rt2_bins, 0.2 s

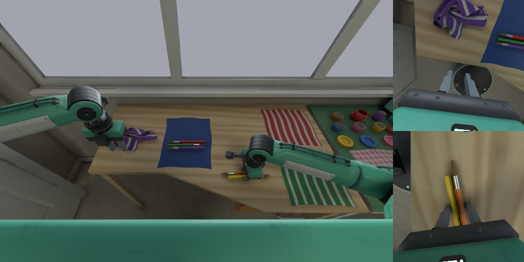R 397 -209 754, 0 0 -100, 100 6 0, 40. L 430 282 912, 0 0 -100, 0 -100 0, 30. Base. Head 0 52. Camera 129 0 1396, 61 0 -79, 0 -100 0

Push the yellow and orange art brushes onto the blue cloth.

0 128 128 128 128 128 128 168 128 128 128 128 128 128 185 128 128 128 128 128
